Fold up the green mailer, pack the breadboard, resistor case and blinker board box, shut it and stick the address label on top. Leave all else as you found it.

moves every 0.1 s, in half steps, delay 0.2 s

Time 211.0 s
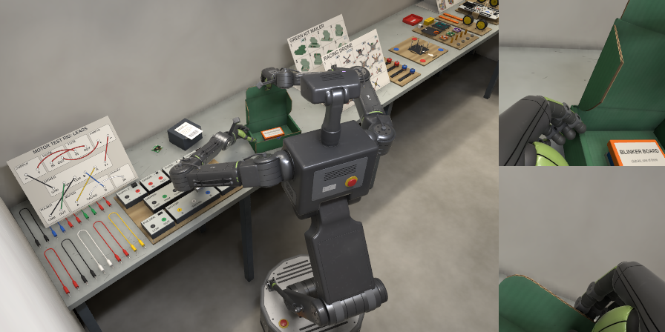C544 R509781665485591540468458585008t516534624i521556626m504558625r488558622l473560609e601754628 L489826633575558531541496409067t517494624i521413626m503412625r488412622l473413610e430787528

Rt500502499m500498500r500495500l500499500 Li495495499
Rt501509497i500496499m500500499r500494500l500498499 Lt480494497
Rt502517494i499492497m500499498r500497499
Rt502522492i499490496m500497498r500496498 Li495495499m502501501
Rr501495498
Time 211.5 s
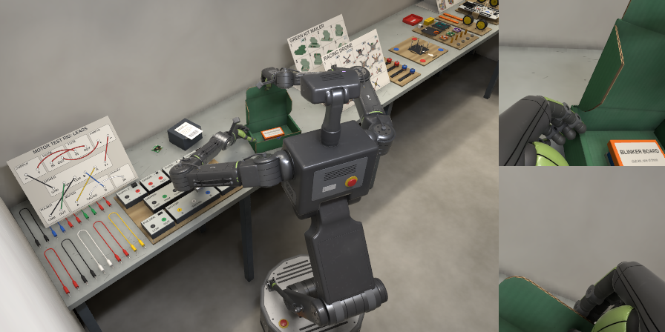C544 R509781665485591540468458585002t515535625i521552625m504553625r487552623l473557610e601753628 L489826633575558531541496409067t517494625i521413626m504412625r488412622l473413610e430787528

R502504501510500502500r501496498
R504508497523500508500r501495498e508506502
R505516494532502513500 Lm502501502
R505524494535502514500
R505534494536500513500 Li495495499
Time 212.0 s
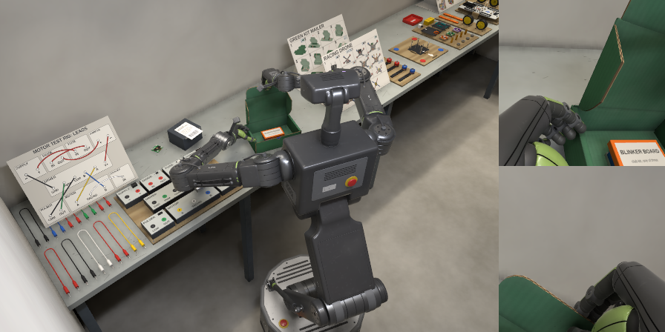C544 R509782664482587546469450581000t515537624i521551625m504552624r487552623l472557609e602754628 L489826633575558531541496409067t517494624i521413625m504412625r488412622l473412610e431787528

R506544496534500512500
R504552500533502514500t502517494i499489496m501496498r501493497l501497499e490544502 Lm502502501
R504556502533502514500t502514495i499487495r502492496
R503556499533500514500
R503554499533500514500 Li495497500
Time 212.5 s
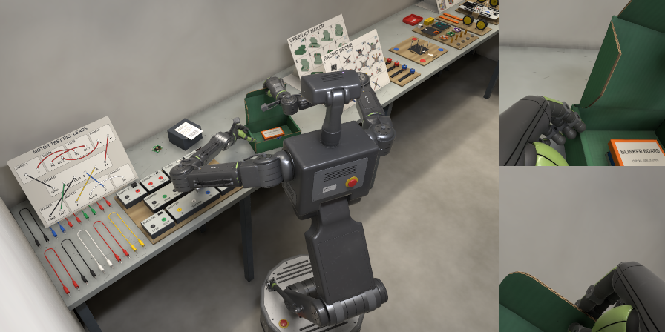C544 R510785662473563572477423559000t515541623i521553626m504554625r487554623l472557609e603762629 L488826633575558532542496409067t517494624i521411625m504411626r488412622l473412610e431787528

R502550501533500514500 Lm502503501
R502548501533500514500t501516494r500495497l500501500e477546493 Li496497500
R503530495519500507500t500508497i499493498m500498499r500497499
R508502484496500498500t500501500i500499500m500499500r501500500l500499500 Lt480495498
R510482478479500492500t500498500i500502500m500501500r500502500l500502500
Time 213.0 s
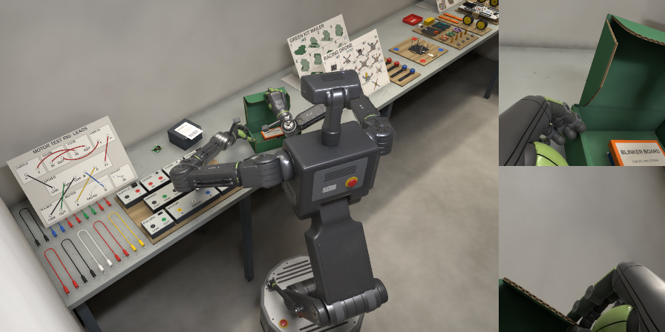C544 R510794661466532589489405530000t516538624i522553626m505554624r488552622l473555608e598775628 L488826633575558532542496409067t517494624i521412626m504412626r488412622l473412609e430787528

R509472480474500490500t500497500i500505500m500504500r500504500l500504500
R506472483476500491500t500500499i500501499m500501499r500501500l500502500 Lm501502500
R502480487477500492500t500498500i500502500m500502500r500502500l500502500e504468502
R495490496477500492500t500489500i500513499m500511500r501516501l500509500e499474502
R489498504477500492500t499487501i499516500m500514501r500516499l500510501 Li496496499
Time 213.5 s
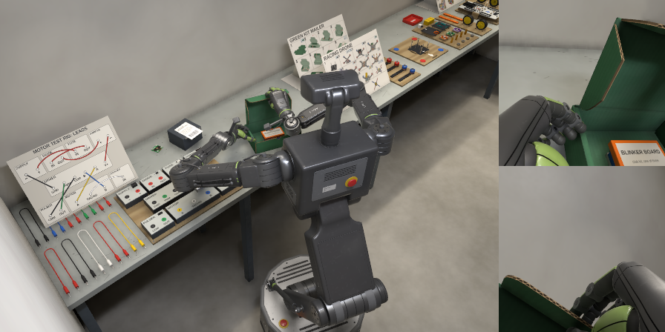C544 R512790655468544584484410541006t516536624i522557626m505557625r487556623l473559608e601770629 L488826633575558531541496409067t517494625i521413626m504413626r488412622l473412609e430787528

R487504509477500492500t499491500i499511499m500511500l500510501
R485504513477500492500t499492500i499508500m500508501r500507499l499510500
R485506513477500492500t500493500i499506500m500507501r500506500l499510500
R484506510477500492500m500506500r500505500 Lm501501500
R486506511477500492500t500494500i500505500m499505500r500505500l500506500 Lt481494497
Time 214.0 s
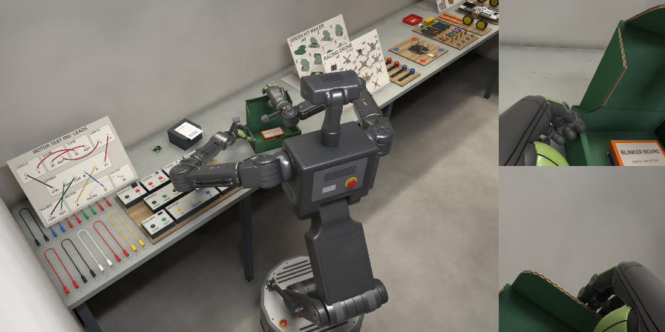C544 R509790655473563573477422559031t515524624i521570626m505570625r488572622l473570609e600766629 L488826633575558531541495409067t517494625i521413625m504413625r488412622l473412609e430787528

R486508511479500492500e486486498
R486508511478500494500t500496500i500504500m500504500r500504500l500504500
R485508513477500493500m500503500
R486510511477500492500t500496500i500503500m500504500r500503500l500503500
R485510508477500492500l500502500
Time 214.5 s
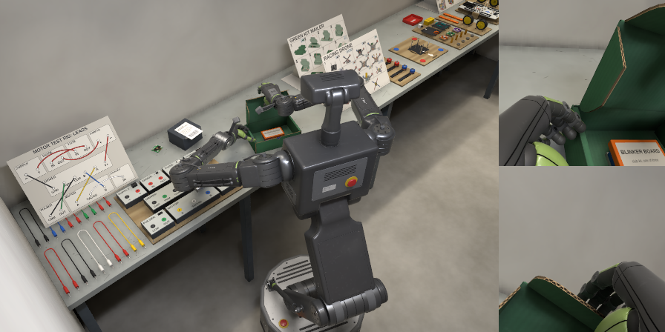C544 R505792657478578558472438573047t515516624i521578626m504577625r488578622l473580609e597764629 L488826633575558531541496409067t517494624i521412625m504412625r488412622l473412609e430787528

R488512506477500492500t500496500i500503500m500503500r500503500l500503500 Li496497500
R494514504479500492500
R496518498479500492500t500497500i500503500m500503500r500503500l500503500
R498518495477500492500
R500514496483500494500
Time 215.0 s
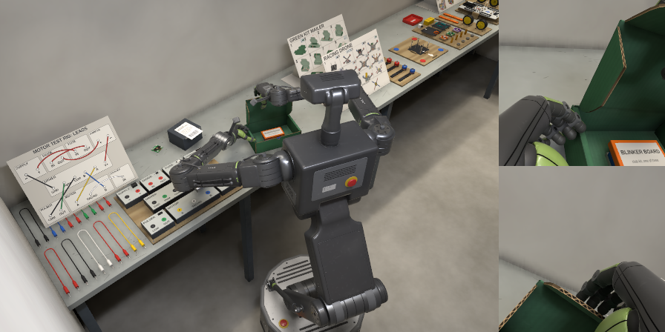C544 R502796657485590540468457584056t515511624i521582626m504582625r488583622l472585609e594763628 L488826633575558531541496409067t517494624i521413625m504413625r488412622l473412609e430787528

R500508500
R501504503498500499500 Li496496500
R501500503
Li496497501
R508502493t500497500i500504500m500503500r500504500e506492501 Lt481493498m500501500
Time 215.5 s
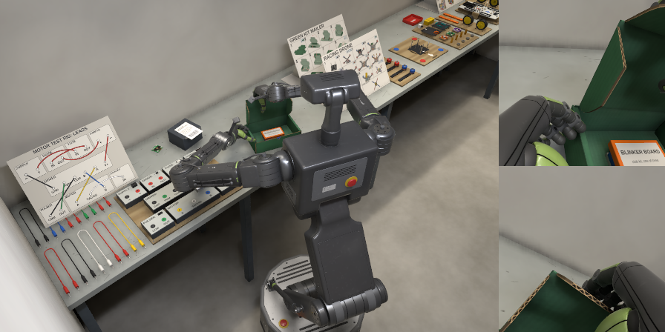C544 R501799656489595529466469589059t515509624i521584626m504584625r488584622l473587609e592764628 L488826633575558531541496409067t517494624i521413625m504413625r488412622l473412609e430787528

R518504471496502498500
R526504455491502496500t500495500i500505500m500505500r500505500l500505499
R525502448486502496500m500504500 Li496497499
R523506447483502494500t500495500i500505500m500505500r500505500l500506498 Lt493493500i499496499
R520510448483500494500m500504500 Lt498489500i499500500m500503500
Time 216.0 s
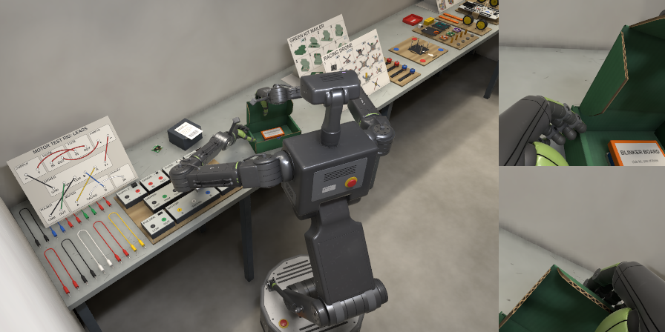C544 R505800650490596527466472590066t515507624i521588626m504587625r488588622l473589609e593763628 L488826633575558531541496409067t516494624i521412626m504413625r488412622l473412609e430787528

R518514453483500494500t500495500i500504500m500504500r500505499l500504499e500498500 Lt499484499i499504500m500504500
R518516458485500495500m500503500 Lt497487499i498503500m500502500
R515512469489500495500i500501500 Lt495493500
Rm501499500r500499500 Lt494500500i497503500m500498500
Ri500498500 Lt494503500
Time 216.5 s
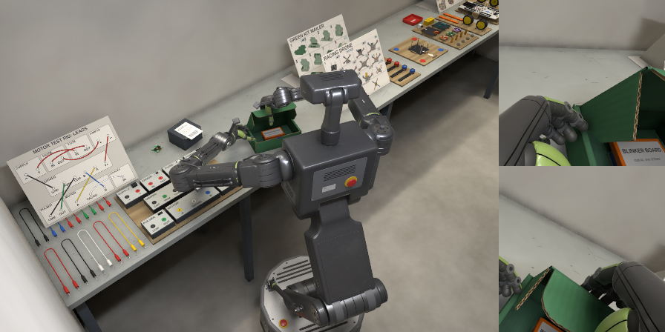C544 R510803635495599513466487593081t515500624i521596625m504597625r488596621l473596607e595763628 L488827633575558531541497409057t521487624i524413626m504416625r488412622l473412609e430787528

R500500500i500497500m500497500 Lt494504500i496501500
Ri500496500m500496500 Lt493505500m500499500
R503504493497500501500t501499500i499498500m500497500r500501500l499502499 Lt493505500i496500500m500499500
R508508484494500499500i499498500 Lt493505500i496499500
R510514478488500497500t500498500i500499500m500499500r500502500l499503499 Lt493505500m500499500
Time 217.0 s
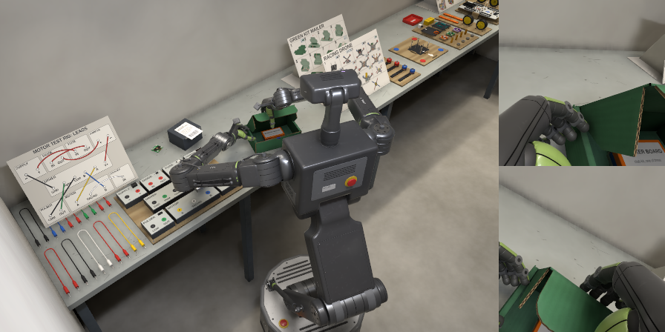C544 R511803634497599510466489593082t514499624i521596625m504597625r488595621l473594607e594764628 L488827634575558531541497409058t522487625i525414626m504414625r488412622l473412609e431787528

R510522478481500493500t500499500
R507526486481500493500t500504500i500496501r500494500l500497501 Lt493505500
R503528495486500496500t500509501i500494501m500497500
R500526504
R498522513502500501500t500507500i500495500m500497500r500496500l500498501 Lt493505500
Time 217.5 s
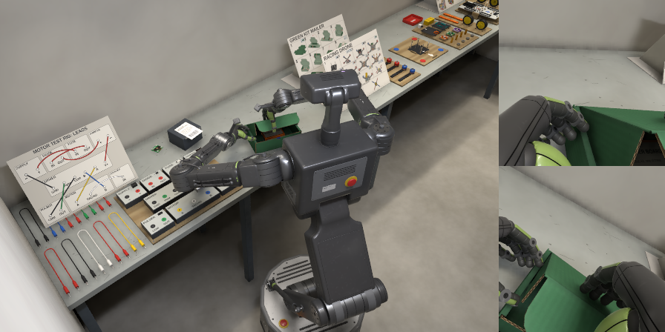C544 R512808629500600499466501594082t515498624i521595625m504596625r488596621l472596607e594767628 L488827633575558532541497409059t522487625i525414625m504413625r488412622l473412609e431787528

R498518514508500502500t500505500i500496500m500497500r500501500l500501500
R500520509515500505500t500506499i500495500m500497500
R501520507519500507500i500496500m500496500r500496500l500497501
R501520507521500508500t500504500m500498500l500495501
R499522511519500507500 Lt493506500
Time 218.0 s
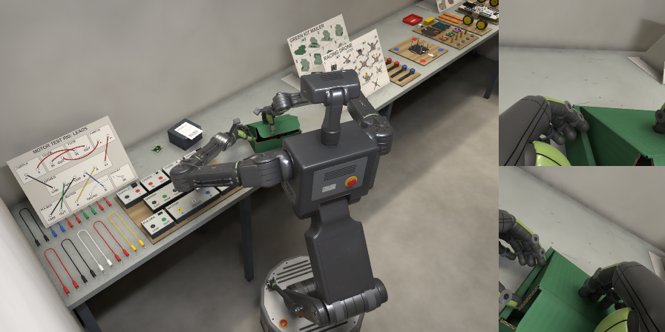C544 R511813631499600503466496594068t515507625i521589625m504592625r488591621l473592608e594770628 L488827633575558532541497409059t522487625i525414625m504413625r488412622l473412609e431787528

R499526517517500506500t500502501
R495528524514500504500t500499500i500499500e498506499
R493528530t500498500i500500501e498506499
R493526530495500497500t501500500
R494522526483500494500t500503500i500499500
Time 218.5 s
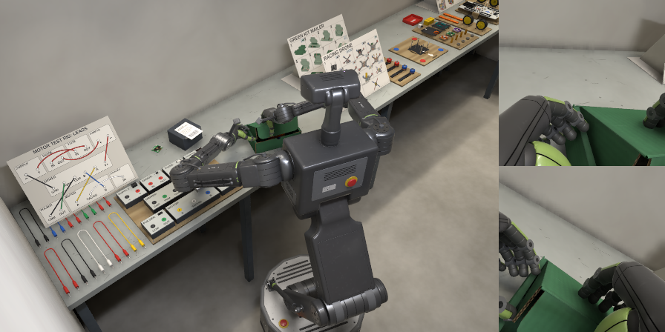C544 R510817635492598521466478592066t515508625i521588625m504590625r488586621l473587609e594772628 L488827633575558532541497409059t522488625i525414625m504413625r488412622l473412609e431788528

R499522517483500494500t501502500i500499500l500501500
R503524504t501509500i500496500m500497500l500499500
R505526498496500498500m500496501l500499500
Rm500496501
Rr500498501
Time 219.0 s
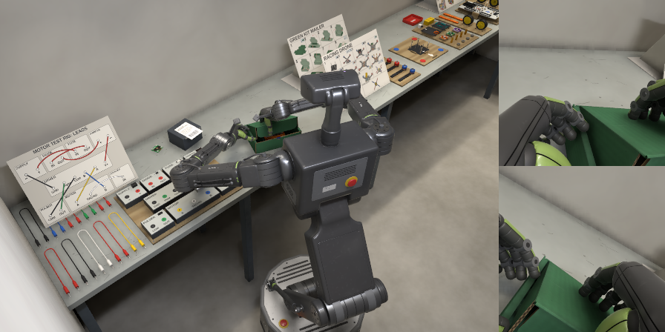C544 R508820639494599514466484593074t515503624i521591625m504592624r488587621l473588609e594773628 L488827633575559532541497409059t522488625i525413625m504413625r488412622l473412609e431788528

hold
hold
R503508504t500503500i500497500m500498500r500499500 L502524496488508501500
R502494505t500499500i500500501m500499500r500500499 L499524497485514499500
R501494507i500501500m500501500 L495522497480516500500
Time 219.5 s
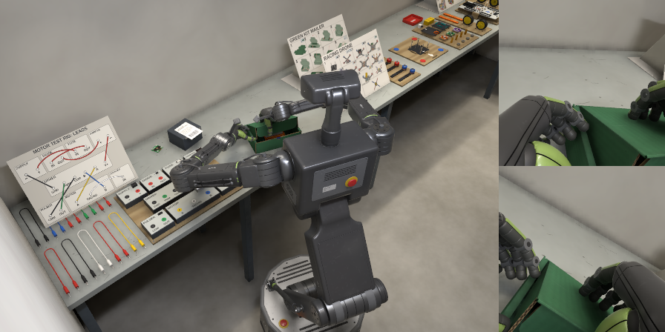C544 R508820639494599516466483592070t515507624i521591625m504593625r488588621l473586609e594773628 L488827633575559531540497409060t522488625i525413625m504413625r488412622l473412609e431788528

R502496505m500501500 L495520497478518500500
L495518496474518499500
Rt500504501i500498501m500499501r500499501l500502500 L497516496475516497500t499501500i497499500
Rt500509501i500495501m500497501 L500518496479510499500i496500500
Rt501515500i500493500m500496500 L503518493482504500500i494500500
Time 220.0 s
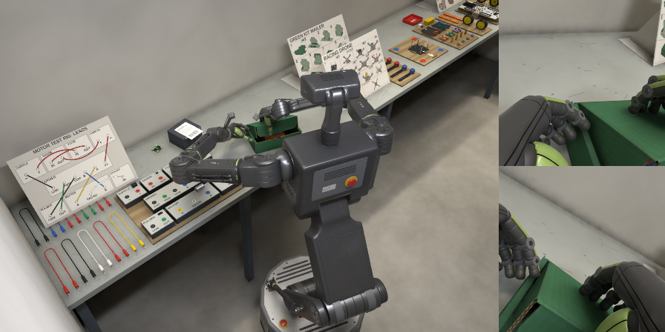C544 R508819639495599513466486593076t515502624i521593625m504593625r488588620l473586609e594772628 L487826633580559513527486405065t515493625i527413625m504413625r488412622l473412609e430782532

Rt501521499i500491500m500495499 L505518494
Rt500512500i500495501m500497500 Li491500500
Rt500503500i500497500m500499500 Li491500500
Rr500499500 Li490500500
Ri500497500 Li490500500
